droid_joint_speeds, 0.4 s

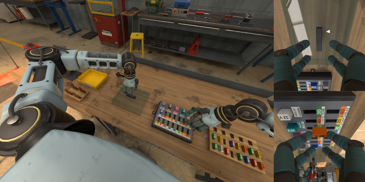R joints 86 62 -98 119 -80 60 48, 402 -126 114, -4 45 -89, -100 -7 1, 25, tips 18 -20 131, 19 21 131, -19 14 129, -19 -16 129. L joints 92 63 -100 116 -94 81 57, 424 241 113, 0 0 -100, 100 6 0, 38, tips 19 27 131, 19 -27 131, -19 -27 131, -19 27 131. Torso joints 773. Base. Camera 120 35 586, 54 29 -79, 47 -88 0

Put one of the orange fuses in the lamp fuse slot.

[0.32, -0.82, -0.40, -0.31, 0.01, -0.36, 0.47, 0.91, 0.000, -0.004, 0.000, 0.000, 0.010, 0.002, 0.000, 0.011, 0.003, 0.000, -0.011, 0.003, -0.04, 0.00, 0.03, 0.00, -0.02, 0.00, 0.00, 0.66, 0.000, 0.000, 0.000, 0.000, 0.000, 0.000, 0.000, 0.000, 0.000, 0.000, 0.000, 0.000, 0.007, 0.000, 0.000, 0.000]
